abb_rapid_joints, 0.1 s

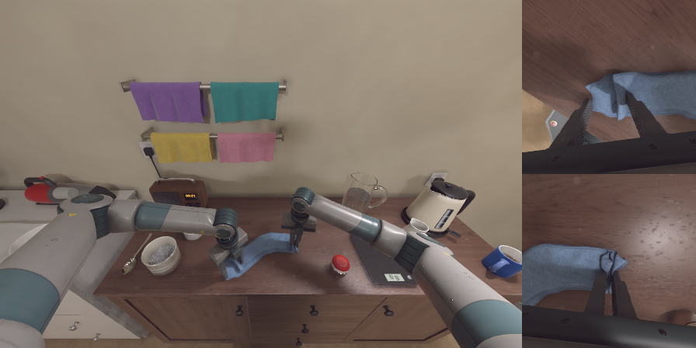R joints 55 30 -68 98 60 -96 69, 587 -143 124, 1 1 -100, -14 -99 -1, 11. L joints 74 31 -101 116 -111 79 -46, 483 107 128, 0 0 -100, 71 -70 0, 65. Torso joints 753. Base. Head 0 35. Camera 144 0 803, 82 0 -58, 0 -100 0
T_ROB_R: MoveAbsJ [54.6,29.6,-67.8,98.4,59.9,-96.1,68.8], vmax, fine, tool0;
T_ROB_R: g_MoveTo 10.6;
T_ROB_L: MoveAbsJ [73.9,31.2,-100.9,115.7,-111.4,79.1,-46.5], vmax, fine, tool0;
T_ROB_L: g_MoveTo 64.9;
Set_torso [752.6];
Set_base [0.0,0.0,0.0];
Set_head [0.0,34.9];

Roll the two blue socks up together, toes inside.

T_ROB_R: MoveAbsJ [54.5,29.3,-67.9,98.0,59.8,-95.9,68.7], vmax, fine, tool0;
T_ROB_R: g_MoveTo 9.1;
T_ROB_L: MoveAbsJ [73.9,31.2,-100.9,115.6,-111.3,79.1,-46.5], vmax, fine, tool0;
Set_base [-0.1,0.1,0.0];
Set_head [-0.1,34.9];
